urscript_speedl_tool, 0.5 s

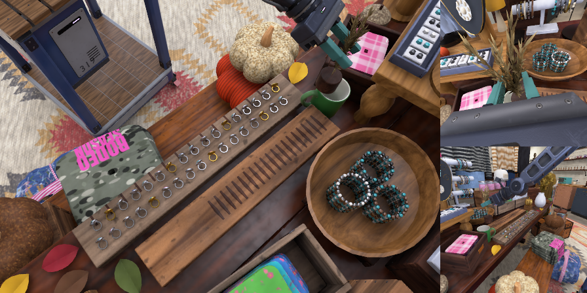R 268 509 422, 74 47 -47, -53 0 -84, 35. Camera 754, 1 92 39, 100 -1 0

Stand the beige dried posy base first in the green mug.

speedl(in_tool([-0.022, -0.060, 0.062, 0.00, 0.00, 0.00]), a=5)
rq_move(184)
